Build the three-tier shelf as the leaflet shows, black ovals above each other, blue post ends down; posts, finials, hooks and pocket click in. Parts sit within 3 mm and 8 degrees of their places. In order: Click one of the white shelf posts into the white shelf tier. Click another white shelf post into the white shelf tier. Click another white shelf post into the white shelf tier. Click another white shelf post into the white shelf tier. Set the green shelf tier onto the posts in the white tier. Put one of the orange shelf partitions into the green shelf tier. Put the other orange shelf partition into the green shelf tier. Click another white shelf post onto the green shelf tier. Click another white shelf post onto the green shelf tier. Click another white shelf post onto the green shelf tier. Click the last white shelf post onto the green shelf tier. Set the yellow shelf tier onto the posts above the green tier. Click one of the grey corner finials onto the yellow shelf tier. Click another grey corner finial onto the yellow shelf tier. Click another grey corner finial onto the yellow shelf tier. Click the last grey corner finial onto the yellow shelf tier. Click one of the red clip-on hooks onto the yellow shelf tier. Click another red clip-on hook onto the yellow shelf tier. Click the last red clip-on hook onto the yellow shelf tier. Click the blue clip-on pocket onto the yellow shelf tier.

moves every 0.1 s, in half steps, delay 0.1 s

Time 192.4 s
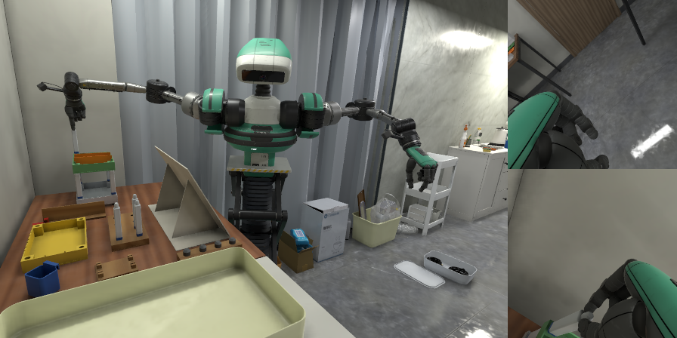C515 R297541565500600500448500585001t515535624i516556625m506545563r490542556l478541551e387499581 L642569477499600500459500591011t515472624i516435625m506457574r490459566l479461560e629509584

R498528498
Rt501513496i503486495
hold
hold
R496514496
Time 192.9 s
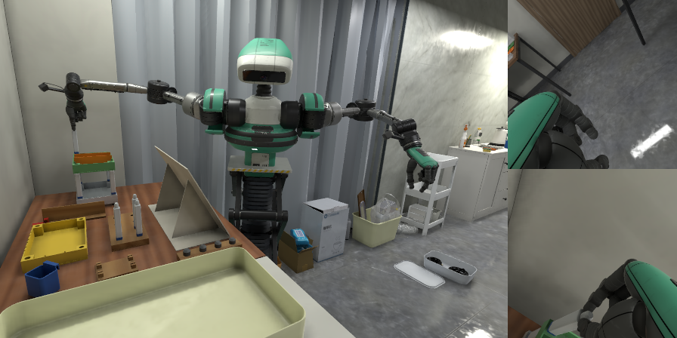C515 R297542565499600500447500585001t516535624i518556625m506545563r490543556l478542551e387500581 L642570477499600500459500591011t515472624i516435625m506457574r490459566l479461560e629509584

R496504496
R496498496500500498500
R498492498
R500492498
